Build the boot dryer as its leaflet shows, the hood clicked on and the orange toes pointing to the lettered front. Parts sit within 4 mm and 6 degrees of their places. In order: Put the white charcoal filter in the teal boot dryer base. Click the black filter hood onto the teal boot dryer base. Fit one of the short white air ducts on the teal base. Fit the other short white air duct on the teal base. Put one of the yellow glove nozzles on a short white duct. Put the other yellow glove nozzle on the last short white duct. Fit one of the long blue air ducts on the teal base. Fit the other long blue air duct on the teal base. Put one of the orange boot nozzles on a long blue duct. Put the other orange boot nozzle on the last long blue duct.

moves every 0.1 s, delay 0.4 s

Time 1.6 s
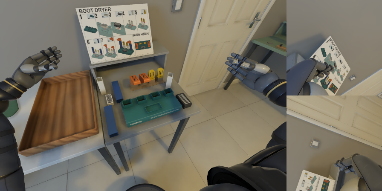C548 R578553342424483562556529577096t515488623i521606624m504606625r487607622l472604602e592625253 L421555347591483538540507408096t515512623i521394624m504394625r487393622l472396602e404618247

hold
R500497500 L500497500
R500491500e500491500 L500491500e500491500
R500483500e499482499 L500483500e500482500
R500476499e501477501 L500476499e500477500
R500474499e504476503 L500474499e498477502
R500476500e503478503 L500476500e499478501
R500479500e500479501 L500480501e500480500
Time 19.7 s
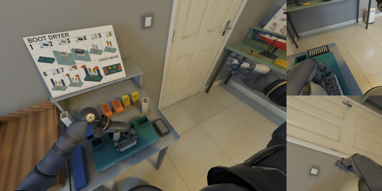C548 R578553341424483562556529577096t515488623i521606624m504606625r487607622l472604602e592625253 L482641304522588459412500453051t516498625i515410626m506455563r490457556l478458551e409619250

Ri497500500m502475462r502461448l506449460
Rm501493480r502488463l504476457
Rm500498493r501499488l500497473
Rm500499495r500500498l500500490
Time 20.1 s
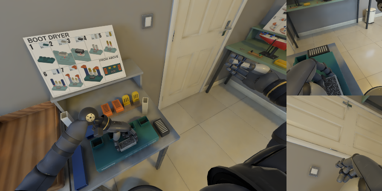C548 R578553341424483562556529577078t515488623i517605624m505558608r488565615l474577609e592625253 L482641304522588458412500453051t516498625i515410626m506455563r490457556l478458551e409619250

R499501500t500501500r500500498l500500496 Lt500476499i501523499
R496506501501497497500r500501497 L500499500t500492500i500508500
R493513503501492492500r500500498 Lt500501500i500499500
R491518504502488488500r500500499 L500498500t500502500i500498500
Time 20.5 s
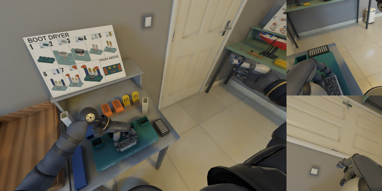C548 R578553341424483562556529577072t515488623i515605624m506544578r490540569l479539563e592625253 L482641304522588458412500453051t516499625i515410626m506455563r490457556l478458551e409619250

R489521504503485485500 Lt500503500i500497500
R486524504503484482500 Lt500504500i500497500
R483526504503483480500 L499498500t500506500i500493500m500501505r500502503l501502502
R480529503503482480500 L499492501t500504500m500502507r500503504l500501503
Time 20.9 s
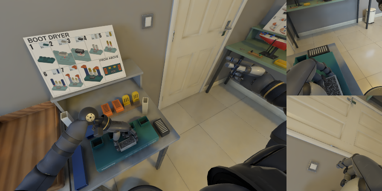C548 R576557342418488556552524582070t515489623i515605624m506543575r490540567l478539560e592625252 L482641304522588458412500453054t516500624i515408625m506455563r490457556l478458551e409619250

R478531502503482481500 L497486503500499500500m500501507r500500505l500502505
R476532501503483481500 L493482504500496499500i500499500m500500506r500500503
R475533500503483481500 L487481504500492497500t499500500r500500502
R474533499503483481500 L479483504500486495500r500500502l501500502
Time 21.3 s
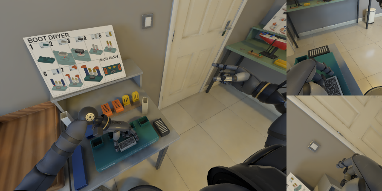C548 R569569343406510534534508594070t515489623i515605624m506543575r490540567l478539560e596623250 L482640304522588458412500453063t516507624i515401625m506456566r490458558l478459552e409619250

R473534498503483481500 L474487504499480494500m500500501r500500502
R472535497503484482500 L471489503499476493500r500500502l501500502
R473537496503484482500 L469490504499475493500r500500502
R474538495503484482500 L467491504499475493500l500500501
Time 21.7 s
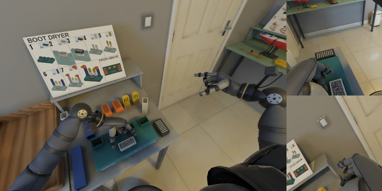C548 R558584343407536509509497600070t515489623i515605624m506543575r490540567l478539560e600621251 L478632306528588461416502445064t515507624i515399625m506457573r490459562l478461557e406618250

R474539495503484482500 L466492505500475493500r500501501l500500501
R474542495502485483500e502497511 L465492505500474492500r500501501e494502463
R476545494502487485500 L464492505499474492500e497502465
R478548493502489488500 L463493505499475493500e498501468
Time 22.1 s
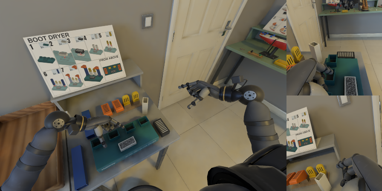C548 R547601341421560489482494598070t515489623i515605624m506543575r490540567l478539560e604618255 L466627308548583474441508419064t515507624i515399625m506457574r490459565l479461559e399619237

R480550493502492491500 L463493505499475493500
R483546493501495494500 L464493505500475493500
R487539494501497497500 L465493505500475493500
R492529496 L466493505499475493500
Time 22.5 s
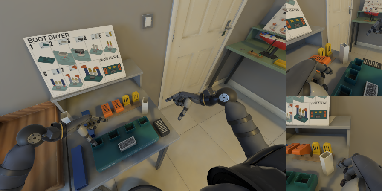C548 R537621338441577476460498592070t515489623i515605624m506543575r490540567l478539560e605616259 L451623311564577495478512403064t515507624i515399625m506457574r490460566l479461560e396619220

R495519497 L467493505499475493500
R498509499 L468493504500474493500
R499503499 L470494504500474492500
L472494503499474492500
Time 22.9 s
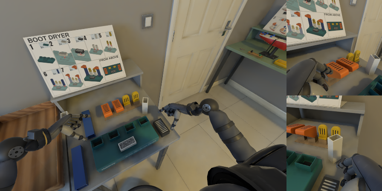C548 R530640335449582473453500588070t515489623i515605624m506543575r490540567l478539560e601619258 L435620315569570520517512402064t515507624i515399625m506457574r490460566l479461560e396620208

L474494503499475493500e531517504
L477494503499478494500
L480494503499482495500
L483496503500488497500
